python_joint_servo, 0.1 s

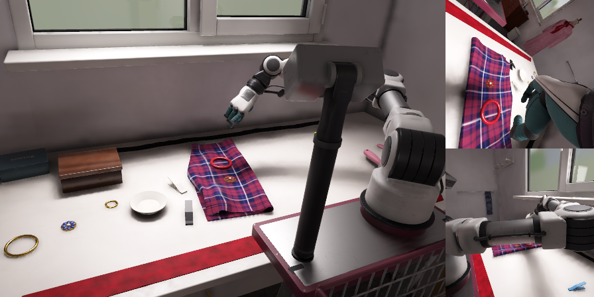R joints 41 85 95 105 -56 58 -79, 796 115 158, 32 28 -91, -63 78 1, 19, tips 17 23 106, 17 70 108, 7 43 74, -10 41 66. Camera -200 615 652, 80 -38 -47, -40 -92 6
arm.servo_j([0.707, 1.480, 1.666, 1.837, -0.971, 1.020, -1.386])
arm.gripper.move(0.019)
arm.move_thumb(0.017, 0.023, 0.106)
arm.move_index(0.017, 0.070, 0.108)
arm.move_middle(0.007, 0.043, 0.074)
arm.move_ring(-0.010, 0.041, 0.066)

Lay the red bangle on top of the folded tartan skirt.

finish()
